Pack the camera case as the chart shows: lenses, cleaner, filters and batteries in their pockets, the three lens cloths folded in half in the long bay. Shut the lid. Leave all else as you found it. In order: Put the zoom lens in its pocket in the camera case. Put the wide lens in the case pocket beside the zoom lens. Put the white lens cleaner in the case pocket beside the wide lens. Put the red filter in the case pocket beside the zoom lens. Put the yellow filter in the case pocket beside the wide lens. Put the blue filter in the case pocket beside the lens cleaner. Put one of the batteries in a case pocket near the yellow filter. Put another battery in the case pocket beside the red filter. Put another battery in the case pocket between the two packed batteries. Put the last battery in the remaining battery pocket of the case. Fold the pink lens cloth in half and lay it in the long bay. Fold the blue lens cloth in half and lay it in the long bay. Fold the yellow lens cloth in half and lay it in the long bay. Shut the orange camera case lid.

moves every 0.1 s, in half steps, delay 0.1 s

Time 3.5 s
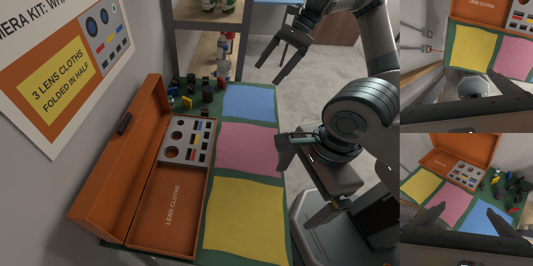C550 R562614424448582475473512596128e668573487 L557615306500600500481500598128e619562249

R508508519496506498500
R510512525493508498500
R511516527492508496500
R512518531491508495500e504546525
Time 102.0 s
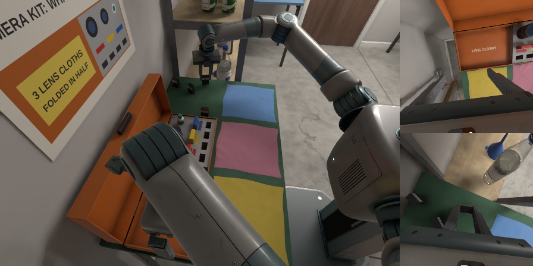C550 R506663491497597526600500509035e592597488 L489622293500600500515500599128e548574235

R503428495500498500500
R503430488500494500500
R504440473500488500500
R505452458500480500500
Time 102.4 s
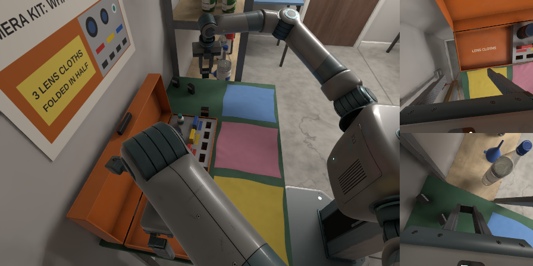C550 R506652490497597526599500510035e593592487 L489622293500600500515500599128e548574235

R510466438500470500500
R510478423500462500500
R511486412500456500500e505486496
R512490406500454500500
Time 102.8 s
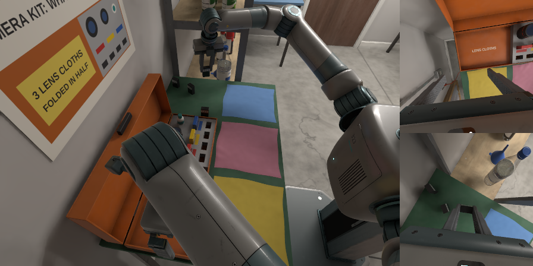C550 R507646482493597525597501524035e594590486 L489622293500600500515500599128e548574235

R512492403500454500500
R512492400499454498500
R512494400499454498500
R512492400499452498500
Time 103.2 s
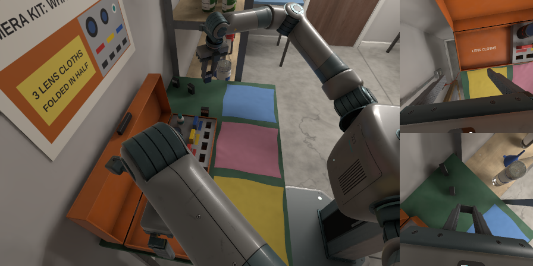C550 R509645467487596523588500548035e595588486 L489622293500600500515500599128e548574235

R511494399500454500500e486488486
R507494394500454500500e481486482
R504496389500456500500e472484474
R500496385499458498500e465486469
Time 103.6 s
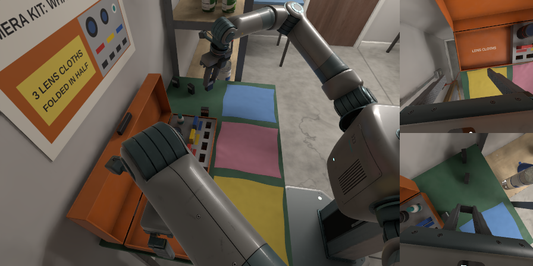C550 R510644451482596519573500569035e594586484 L489622293500600500515500599128e548574235

R494498381497458500500e457486463
R492498378497460500500
R492498375500460500500
R491498374500460500500
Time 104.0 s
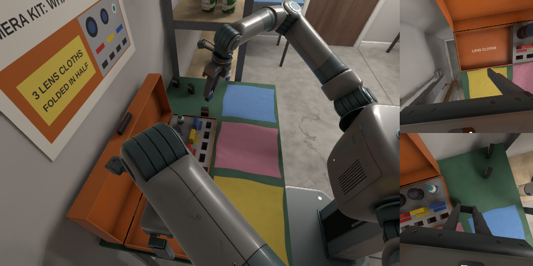C550 R509644432478597514555500584035e588583479 L489622293500600500515500599128e548574235

R491498374500460500500
R492498375498460501500e448488445
R493502383498462501500e451490445
R493506393498466501500e455492447
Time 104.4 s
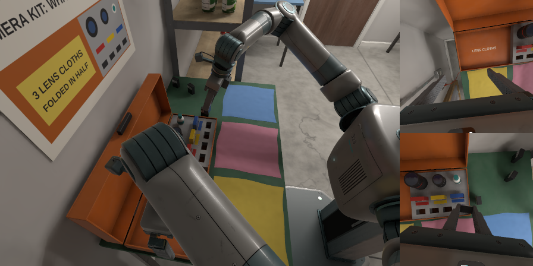C550 R508644412476597509535500594035e579581471 L489622293500600500515500599128e548574235

R495514411498472501500
R496520434500480500500
R499530460500486500500
R501536479
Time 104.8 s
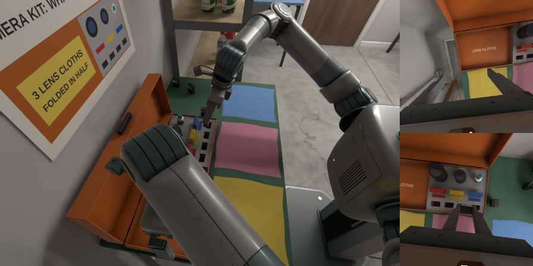C550 R506646397474597505519500598035e573580463 L489622293500600500515500599128e548574235

R502540493
R503536497
R503528500497500500500
R503518500
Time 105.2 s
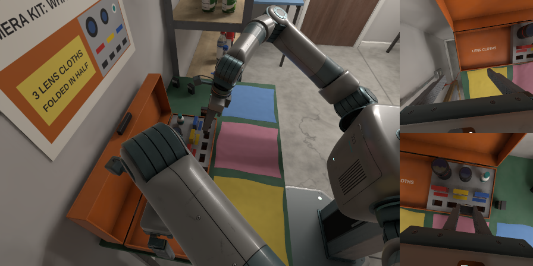C550 R506652394474597504516500599035e571583462 L489622293500600500515500599128e548574235

R501510502
hold
hold
hold
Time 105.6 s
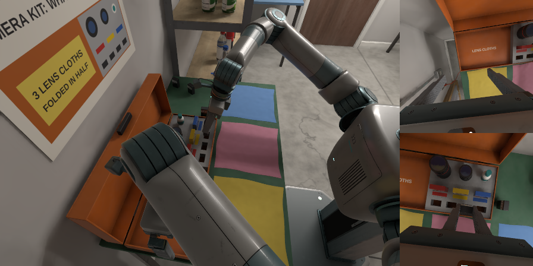C550 R506655394475597503516501599035e570585463 L489622293500600500515500599128e548574235

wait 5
R501500502
R503502503
R503506503
R504508502
R504512502
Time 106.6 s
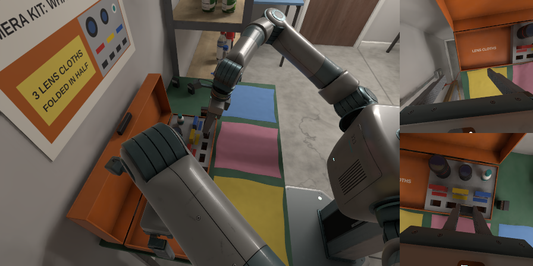C550 R506655395475597503516501599035e570585463 L489622293500600500515500599128e548574235

R504512502
R504514502
R503514500
R503514500
